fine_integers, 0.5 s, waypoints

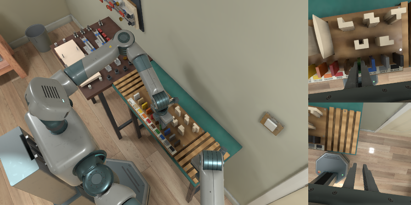R 407 -433 167, 0 0 -100, -1 -100 0, 21. L 473 -64 33, 0 0 -100, 0 -100 0, 9. Base. Camera 144 -550 1200, 28 46 -84, 80 -60 -6
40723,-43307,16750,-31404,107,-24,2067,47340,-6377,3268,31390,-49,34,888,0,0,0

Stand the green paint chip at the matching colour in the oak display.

40724,-43311,16745,-31411,108,-23,2067,47331,-6339,2615,31393,-118,11,0,-10,-9,0
